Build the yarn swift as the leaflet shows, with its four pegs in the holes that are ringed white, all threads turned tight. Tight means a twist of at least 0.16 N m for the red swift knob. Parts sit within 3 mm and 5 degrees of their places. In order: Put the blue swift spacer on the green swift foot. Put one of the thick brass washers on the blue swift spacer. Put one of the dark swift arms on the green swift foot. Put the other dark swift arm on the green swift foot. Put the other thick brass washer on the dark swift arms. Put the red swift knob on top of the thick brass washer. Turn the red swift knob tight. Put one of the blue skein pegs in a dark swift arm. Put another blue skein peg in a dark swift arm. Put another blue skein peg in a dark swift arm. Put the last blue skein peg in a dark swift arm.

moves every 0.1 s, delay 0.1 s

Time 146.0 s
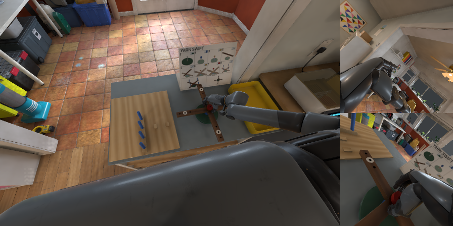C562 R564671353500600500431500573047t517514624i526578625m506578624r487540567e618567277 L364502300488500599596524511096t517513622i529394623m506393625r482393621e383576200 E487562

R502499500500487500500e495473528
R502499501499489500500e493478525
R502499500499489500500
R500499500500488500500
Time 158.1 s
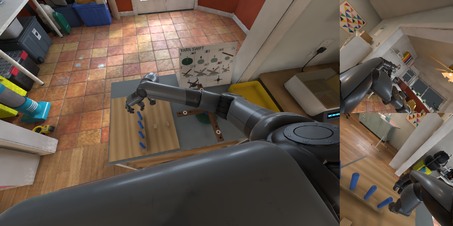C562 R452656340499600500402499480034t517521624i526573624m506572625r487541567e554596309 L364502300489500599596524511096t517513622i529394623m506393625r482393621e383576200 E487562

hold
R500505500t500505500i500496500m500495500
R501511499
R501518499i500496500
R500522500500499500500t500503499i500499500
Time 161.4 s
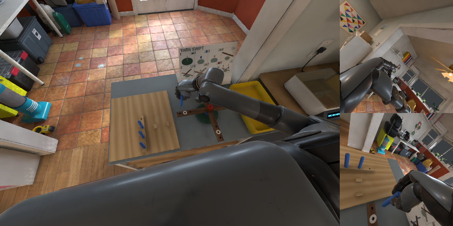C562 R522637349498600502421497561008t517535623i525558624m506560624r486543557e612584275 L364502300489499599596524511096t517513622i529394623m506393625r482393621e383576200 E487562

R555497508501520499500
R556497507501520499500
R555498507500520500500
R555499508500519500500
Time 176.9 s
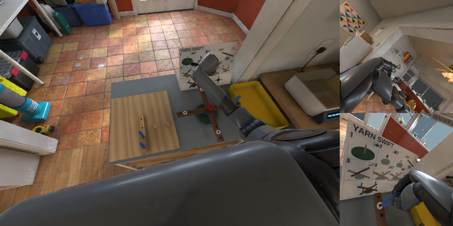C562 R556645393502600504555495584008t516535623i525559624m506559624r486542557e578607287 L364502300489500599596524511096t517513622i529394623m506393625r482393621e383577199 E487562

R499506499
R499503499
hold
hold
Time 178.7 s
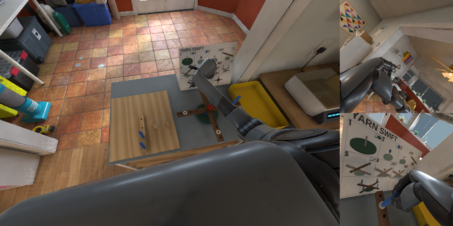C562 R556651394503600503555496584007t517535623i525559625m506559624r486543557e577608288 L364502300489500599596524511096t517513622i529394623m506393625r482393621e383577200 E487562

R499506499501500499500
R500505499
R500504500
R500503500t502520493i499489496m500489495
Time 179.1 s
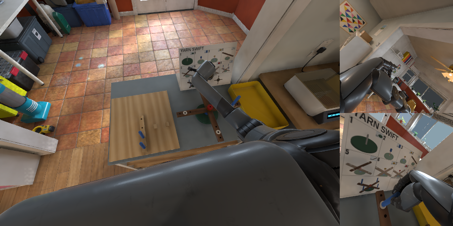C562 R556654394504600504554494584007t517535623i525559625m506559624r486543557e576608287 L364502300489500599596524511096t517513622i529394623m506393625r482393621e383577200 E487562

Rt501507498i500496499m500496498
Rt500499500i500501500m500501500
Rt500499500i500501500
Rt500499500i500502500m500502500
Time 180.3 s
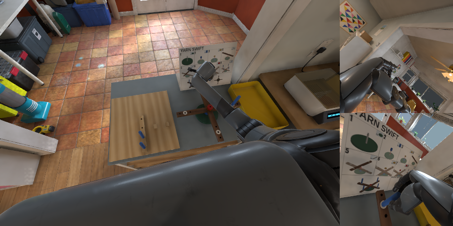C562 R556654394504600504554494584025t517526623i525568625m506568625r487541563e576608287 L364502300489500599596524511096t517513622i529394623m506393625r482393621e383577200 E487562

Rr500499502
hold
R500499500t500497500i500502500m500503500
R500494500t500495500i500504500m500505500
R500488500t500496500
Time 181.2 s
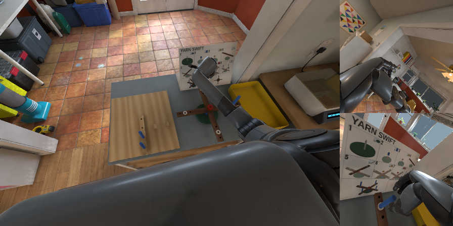C562 R556646393504600504555494584034t517522623i526572625m506572625r487540567e578607288 L364502300489500599596524511096t517513622i529394623m506393625r482393621e383577200 E487562

R475486478500492500500
R467488471499487500500
R461490466499483500500
R458492464499481501500
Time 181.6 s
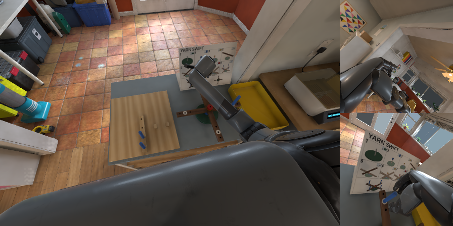C562 R544639383503600505542494591034t517522623i526572625m506572625r487540567e580609281 L364502300489500599596524511096t517513622i529394623m506393625r482393621e383576200 E487562

R457495462499480501500e507504484
R457497463499481500500e506502487
R457499463499481500500e504502488
R456499463499480501500
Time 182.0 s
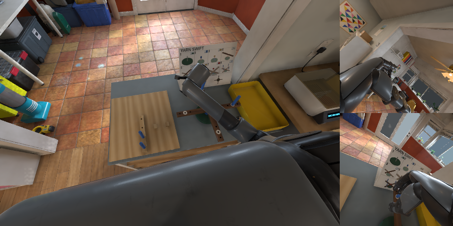C562 R526637367502600505515495599034t517522623i526572625m506572625r487540567e582611275 L364502300489500599596524511096t517513622i529394623m506393625r482393621e383577200 E487562

R456501462499480501500
R457501462499480500500
R457503463499480500500
R457504464499481500500
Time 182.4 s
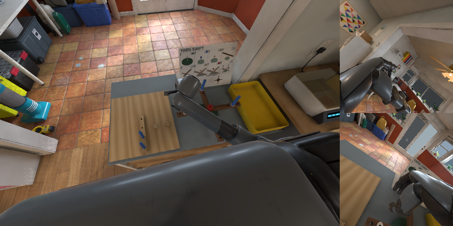C562 R510637353501600504489496599034t517522623i526572625m506572625r487540567e581612272 L364502300489500599596524511096t517513622i529394623m506393625r482393621e383577200 E487562

R457505463498481500500e495502502
R458505463499480501500
R457507463499480501500
R457508463499480500500
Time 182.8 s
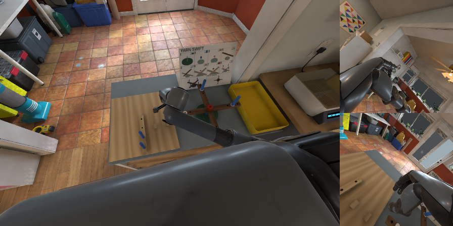C562 R491639337500600503461497592034t517522623i526572625m506572625r487540567e579613272 L364502300489500599596524511096t517513622i529394623m506393625r482393621e383577200 E487562

R457509464499481500500
R458512464499481500500
R459515465499481500500
R461518466499481500500
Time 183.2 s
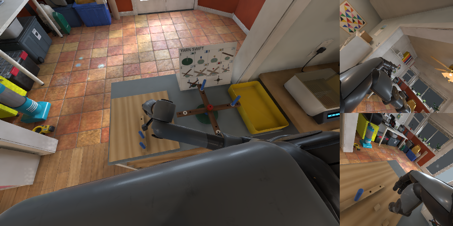C562 R473643321500600502436498577034t517522623i526572625m506572625r487540567e573615274 L364502300488500599596524511096t517513622i529394623m506393625r482393621e383577200 E487562

R468520472499483500500e487501509
R476522479499486501500
R487518489499491501500
R494513496499495501500
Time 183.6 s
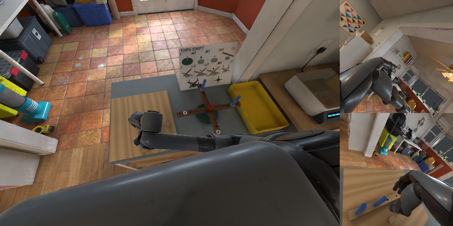C562 R458653308500600501418500558034t517522623i526572625m506572625r487540567e566615277 L364502300489500599596524511096t517513622i529394623m506393625r482393621e383576200 E487562

R499507499
R500503500500499500500
hold
hold
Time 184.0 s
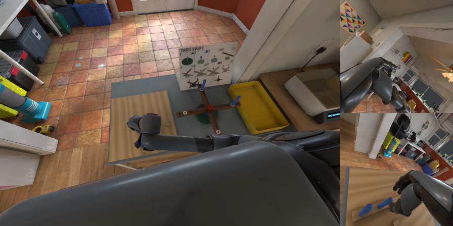C562 R457655307500600500416500555034t517522623i526572625m506572625r487540567e566615278 L364502300489500599596524511096t517513622i529394623m506393625r482393621e383576200 E487562

hold
R501505500t500502500i500498500m500498500
R501511499t500507499i500495499m500496499r500500499
R501518499t500502500i500497500m500498500r500500501
R500522500t500503500i500498500m500498500r500501500
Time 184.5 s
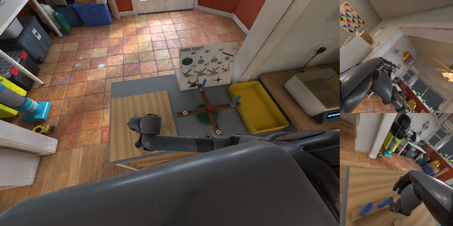C562 R458658307500600500416500555030t517523623i526570625m506571625r487540566e566616277 L364502300489500599596524511096t517513622i529394623m506393625r482393621e383576200 E487562

R500519500t501510498i500495499m500495499r500500498
R500513500t500503500i500495500m500495500r500500499
R500507500t500502500i500495500m500495500r500499501
R500504500t499500502i500497501m500496501
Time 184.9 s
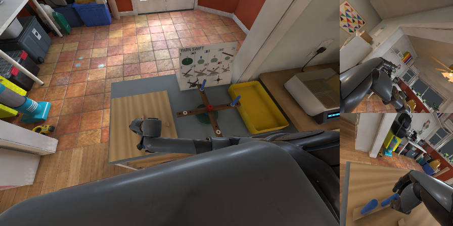C562 R458665307500600500416500555018t517531622i525565624m506566624r487540565e566616275 L364502300489500599596524511096t517513622i529394623m506393625r482393621e383576200 E487562

Rt500501501i500495500m500495500r500500501
Rt500503500
Rt500506499i500496499m500497499
Rt501512497i500494498m500495498r500500497
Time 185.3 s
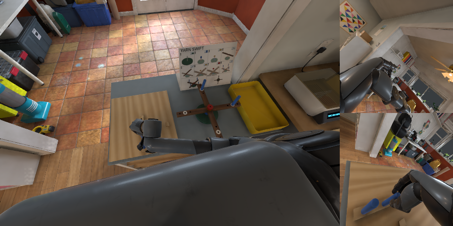C562 R458666307500600500416500555013t517531624i525560625m506561625r487540567e566616275 L364502300489500599596524511096t517513622i529394623m506393625r482393621e383576200 E487562

R500499500t501514496i499493498m500494497
R501495500t501512496r500500497
R501489500t501510497m500494498r500500497
R501479500t501509497i500494498r500500497
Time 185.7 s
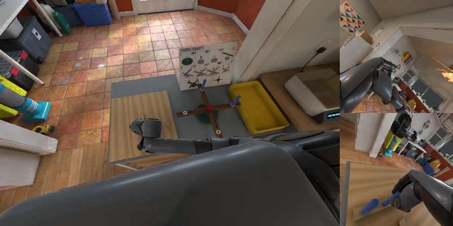C562 R458665307500600500416500555009t517533623i525559625m506560624r487540564e566616275 L364502300489500599596524511096t517513622i529394623m506393625r482393621e383576200 E487562

R502469501500499500500t501508498i500495499m500495499r500500497
R508462504500498500500r500500497
R516459509500497500500t501507498i500496498m500496498e515490515
R526461514500496501500t501506498i500497498m500497498r500501497e524486517
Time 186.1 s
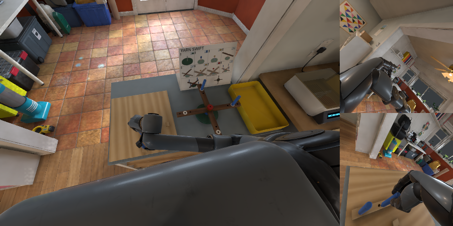C562 R460651308499600501415499553010t517533623i525559625m506559625r487540560e570614279 L364502300489500599596524511096t517513622i529394623m506393625r482393621e383576200 E487562

R534466519500495501500t501509498i500496499m500496498r500501499
R541474523500495500500t502518494i499492497m500492496r500502499
R545480526500495500500t503527489i499486495m500488494
R547486526500495501500t503528488i499485494m500487493r500501499
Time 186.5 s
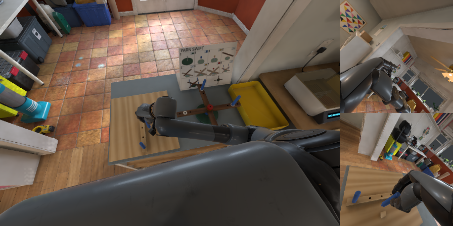C562 R473639316498600501412498548009t517533623i525559625m506559624r487541558e581608283 L364502300489500599596524511096t517513622i529394623m506393625r482393621e383576200 E487562

R546490526500495501500m500486494
R547495527500495500500
R547498527500495500500r500501499
R548502527500495500500m500486493
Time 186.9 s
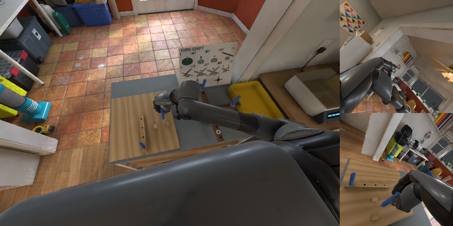C562 R495635329497600501409497540008t517535623i525558624m506559624r487542557e603592283 L364502300489499599596524511096t517513622i529394623m506393625r482393621e383576200 E487562

R547505527500495501500
R547510527500496501500
R543513524500496500500
R534517519500497500500
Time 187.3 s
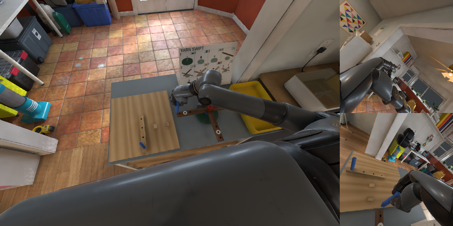C562 R515637340496600501406496534007t517535623i525558624m506559624r486543557e613578281 L364502300489500599596524511096t517513622i529394623m506393625r482393621e383576200 E487562

R523519514500498500500
R512517507
R504512502
R500507500
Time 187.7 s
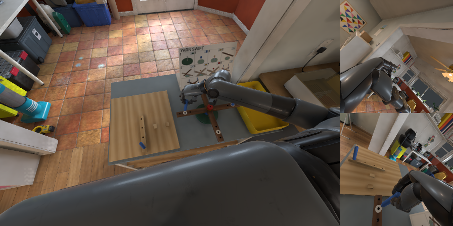C562 R524644345495600500405496531007t517535623i525558624m506559624r486543557e613577281 L364502300489500599596524511096t517513622i529394623m506393625r482393621e383576199 E487562

hold
R500500500
hold
hold
R501503499
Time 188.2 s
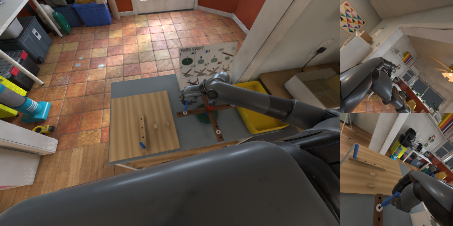C562 R524646345496600500405496531007t517535623i525558624m506559624r486543557e613577281 L364502300489500599596524511096t517513622i529394623m506393625r482393621e383576200 E487562

R503506499
R503508499
R501508499
R500507499
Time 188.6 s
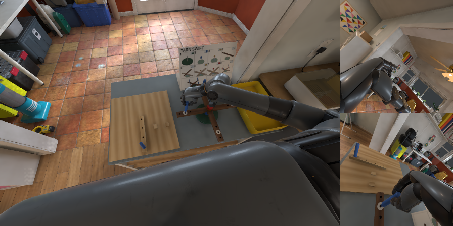C562 R525649345496600501405496531007t517535623i525558624m506559624r486543557e613578280 L364502300489500599596524511096t517513622i529394623m506393625r482393621e383576200 E487562

R500507500
R501506500
R500504500
hold
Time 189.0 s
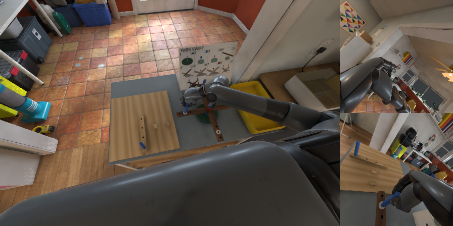C562 R525651345496600500405496532007t517535623i525558624m506559624r486543557e612579280 L364502300489500599596524511096t517513622i529394623m506393625r482393621e383576200 E487562

R500500500
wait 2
R500503499501500501500
R501505499501500502500
R501506499
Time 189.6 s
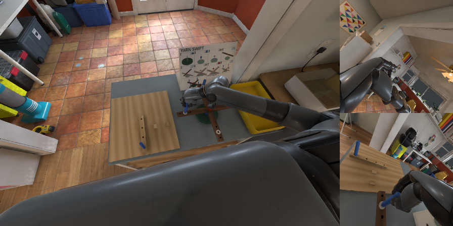C562 R525652344495600501405495531007t517535623i525558624m506559624r486543557e612580279 L364502300489500599596524511096t517513622i529394623m506393625r482393621e383576200 E487562

R500505500
R500504500
R500502501t503520493i499489496m500489495
Rt501507498i500496499m500496498
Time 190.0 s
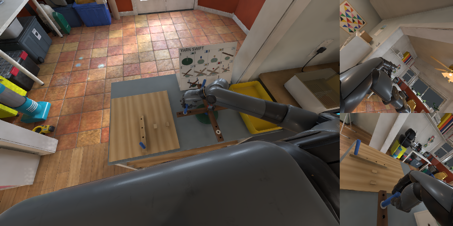C562 R525654345494600501405494531008t517535623i525558624m506559624r486543557e612581279 L364502300489500599596524511096t517513622i529394623m506393625r482393621e383576200 E487562

Rt500499500i500501500m500501500
Rt500499500i500501500
Rt500499500i500502500m500502500
Rt500498500i500502500m500502500
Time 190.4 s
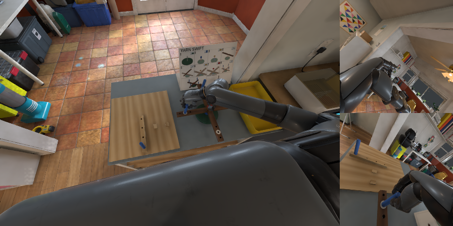C562 R525654345494600501405494531011t517532623i525560625m506561625r486543557e612581279 L364502300489500599596524511096t517513622i529394623m506393625r482393621e383576200 E487562

Rt500495500i501506500m500506500r500499501
Rt500493500i501508500m500507500r500499505
Rt500495500i501506500m500505500
Rt500498500m500502500r500499505
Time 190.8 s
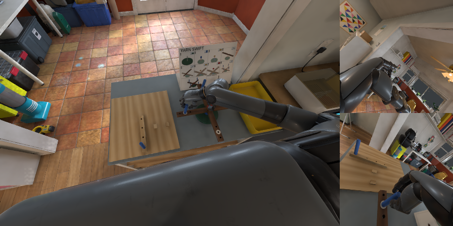C562 R525654345494600501405494531024t517527623i525567625m506567625r487542559e612581279 L364502300489500599596524511096t517513622i529394623m506393625r482393621e383576200 E487562

Rr500499505
hold
Rr500499504
hold
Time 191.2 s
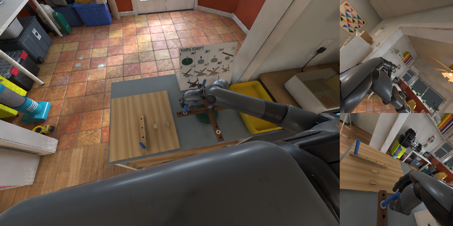C562 R525654345494600501405494531026t517526623i525568625m506568625r487541565e612581279 L364502300489500599596524511096t517513622i529394623m506393625r482393621e383576200 E487562

hold
R500496499t500495500i500504500m500504500
R500490499
R500482500
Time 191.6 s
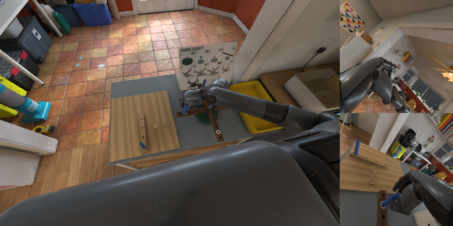C562 R525653344494600501405494531029t517524623i526570625m506570625r487540567e612580279 L364502300489500599596524511096t517513622i529394623m506393625r482393621e383576200 E487562

R499476499
R495477496500499500500
R490481491500497500500
R481484484500494499500
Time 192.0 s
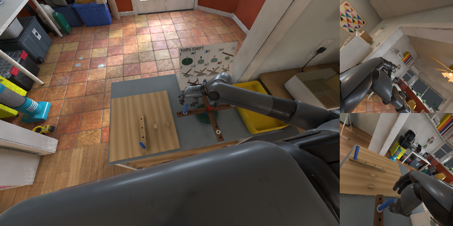C562 R523643343494600501405494530034t517521623i526572625m506572625r487540567e614576280 L364502300489500599596524511096t517513622i529394623m506393625r482393621e383576200 E487562

R472487477500491499500
R465491471500489499500
R461493468500487499500
R459496466499486499500
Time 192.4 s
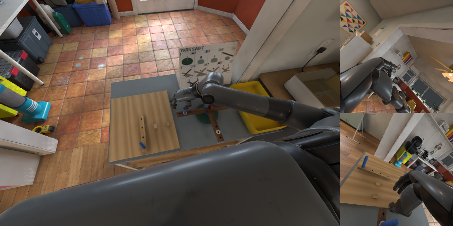C562 R509639331496600501401496514034t517521623i526572625m506572625r487540567e610580284 L364502300489500599596524511096t517513622i529394623m506393625r482393621e383576200 E487562

R459499466500486499500
R458501466500486500500
R459503466500487500500
R460505466500487499500
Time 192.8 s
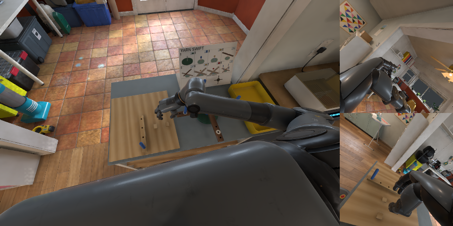C562 R491639316497600500400497494034t517521623i526572625m506572625r487540567e600589290 L364502300488500599596524511096t517513622i529394623m506393625r482393621e383576200 E487562

R460507467500486499500
R460509467500486499500
R460512467500487500500
R462515468500487500500
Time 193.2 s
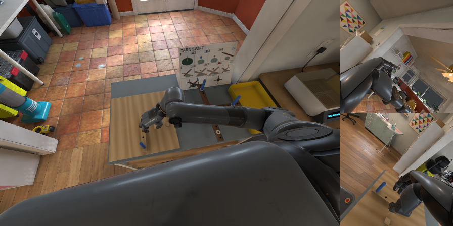C562 R474643302499600499404499474034t517521623i526572625m506572625r487540567e585598295 L364502300488500599596524511096t517513622i529394623m506393625r482393621e383576200 E487562

R465519471500487500500
R473521477500489500500
R481522484500491500500
R490517492500494500500
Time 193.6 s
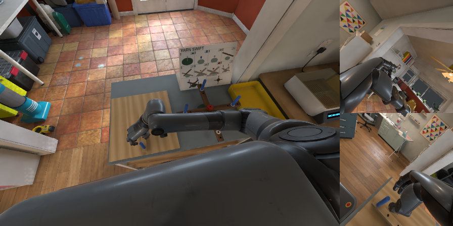C562 R462652292500600500409500458034t517521623i526572625m506572625r487540567e572603298 L364502300488500599596524511096t517513622i529394623m506393625r482393621e383576200 E487562

R496511496500497500500
R500506499
hold
hold
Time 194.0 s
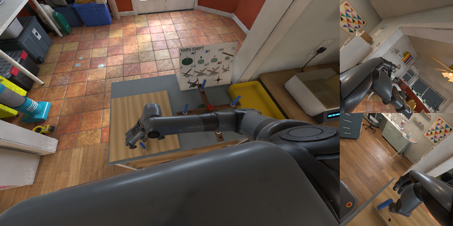C562 R461655291500600500411500455034t517521623i526572625m506572625r487540567e570603298 L364502300489500599596524511096t517513622i529394623m506393625r482393621e383576200 E487562

hold
R501505501t500505500i500495500m500495500
R502511502
R502518502
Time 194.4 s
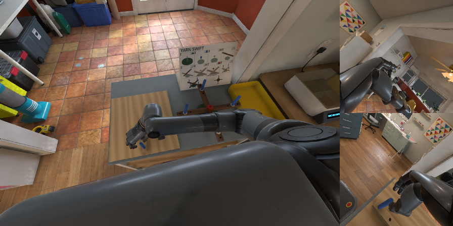C562 R461657291500600500410500455030t517523623i526570625m506570625r487540567e570603298 L364502300489500599596524511096t517513622i529394623m506393625r482393621e383576200 E487562

R501522501t500505499i500498499m500498499r500500499
R500520500t500500501i500498500m500498500r500499500
R500513500t500505500i500496500m500495500r500499500
R500507501t500502501r500500501
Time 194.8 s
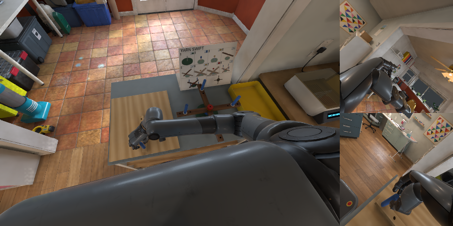C562 R462665291500600499411500455023t517527623i525566624m506566624r487540567e569605296 L364502300489500599596524511096t517513622i529394623m506393625r482393621e383576200 E487562

R500503500t500505500i500496500m500495500
Rt500504500i500496500m500496500r500501500
Rt500504499i500498500m500498500
Rt501513496i500494498m500494497r500500497
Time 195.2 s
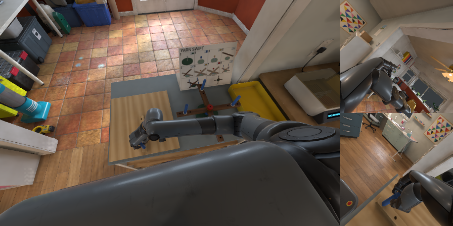C562 R462666291500600500411500455013t517531624i525562625m506561625r487540567e569605295 L364502300489500599596524511096t517513622i529394623m506393625r482393621e383576200 E487562

hold
R500499500t501509498i500496499m500495498r500500497
R500495500t501509497r500500497
R500489501500499500500i500496499r500500497
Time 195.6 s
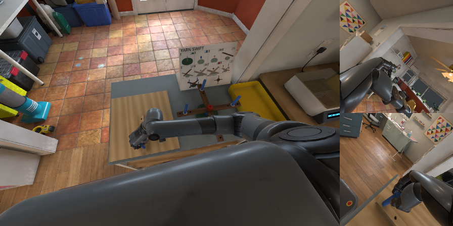C562 R462666291500600500410500455010t517534623i525561624m506560624r487540563e569605296 L364502300489500599596524511096t517513622i529394623m506393625r482393621e383576200 E487562

R501479501t501508498r500500497
R503470500500498500500
R510464501500494500500t500507498i500496499r500500497e509489509
R519462503500490500500
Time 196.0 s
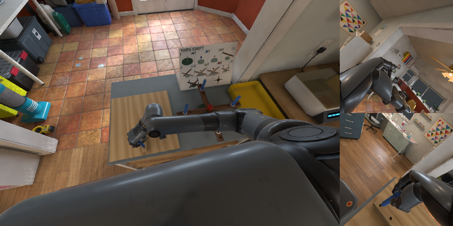C562 R462656291500600500412499453010t517534623i525561624m506560624r487540561e571603298 L364502300489500599596524511096t517513622i529394623m506393625r482393621e383576200 E487562

R529465505500485501500
R537470507500482501500t501512496i500494498m500493497r500501498
R542475508499481500500t502521492i499490496m500489495
R545480508499480499500t503525489i499487495m500487493
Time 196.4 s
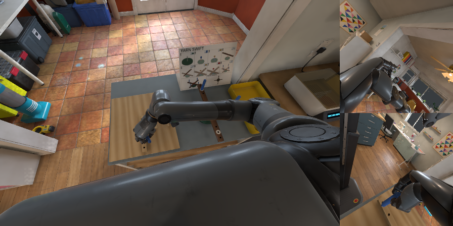C562 R478641294498600500427498432009t517534623i525560624m506560624r487541558e582591304 L364502300489500599596524511096t517513622i529394623m506393625r482393621e383577200 E487562

R547484509499480500500t503526489i499487495m500486493r500502499
R548487509499480500500
R549490509499480499500i499487495
R549493509499481499500
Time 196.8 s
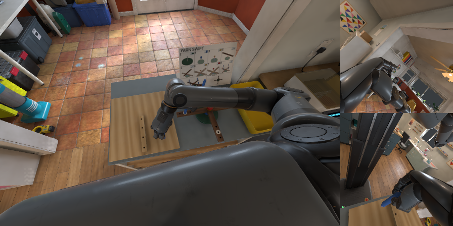C562 R495635298498600499446498416008t517535622i525560624m506560624r486543557e592583304 L364502300489500599596524511096t517513622i529394623m506393625r482393621e383577200 E487562

R549495509499481500500
R550496510499480500500
R550498510499480499500
R551499510499480499500
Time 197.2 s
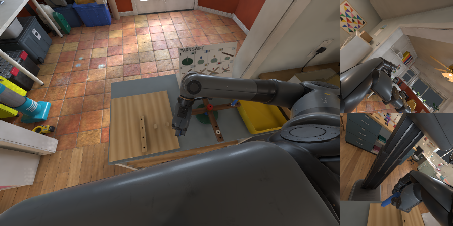C562 R519632302498600497476497403008t517535622i525559624m506560624r486543557e604570300 L364502300489500599596524511096t517513622i529394623m506393625r482393621e383577200 E487562

R551501510499481499500
R550502510499481499500
R550504510499480499500
R550505510499480499500
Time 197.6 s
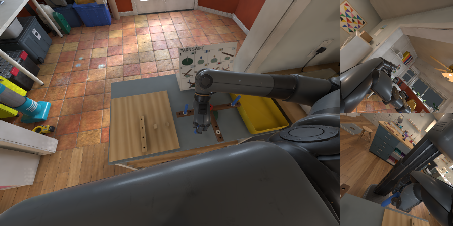C562 R540633307499600496504496400008t517535622i525559624m506560624r486543557e611562295 L364502300489500599596524511096t517513622i529394623m506393625r482393621e383577200 E487562

R550507509499481499500
R549509509499481499500
R549512509499481499500
R546515509500482499500
